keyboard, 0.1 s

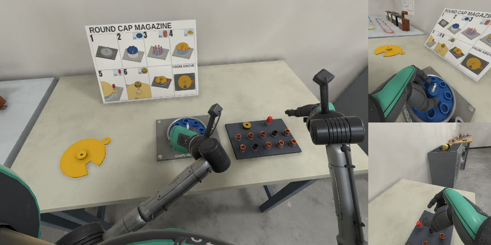R 336 389 361, -20 71 68, 96 0 28, 14, tips 15 26 124, 15 67 125, 6 43 75, -10 40 66, -21 39 60. L 5 481 359, 19 71 68, 97 -1 -26, 27, tips 15 -18 125, 15 -76 126, 6 -43 74, -10 -40 64, -21 -39 59. Base. Head 13 49. Camera 533, -1 78 63, 100 1 0

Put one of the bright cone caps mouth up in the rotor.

L> a5 r16 s1 x1 little 0 -1 1
